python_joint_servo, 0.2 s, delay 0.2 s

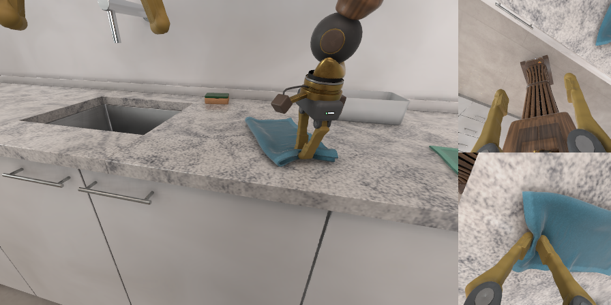R joints 135 30 -4 111 -59 -19 -38, 427 -391 1004, 11 -4 -99, 91 -39 12, 7. L joints 122 2 75 83 123 82 -105, 426 -59 1226, 0 0 -100, 0 -100 0, 100. Torso joints 535. Camera 169 -47 1207, 76 -46 -47, -52 -86 1
right.servo_j([2.358, 0.530, -0.078, 1.943, -1.021, -0.337, -0.664])
right.gripper.move(0.007)
left.servo_j([2.126, 0.031, 1.309, 1.448, 2.141, 1.431, -1.838])
left.gripper.move(0.100)
torso.move(0.535)

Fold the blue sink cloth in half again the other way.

right.servo_j([2.395, 0.585, -0.036, 1.910, -0.984, -0.443, -0.730])
right.gripper.move(0.006)
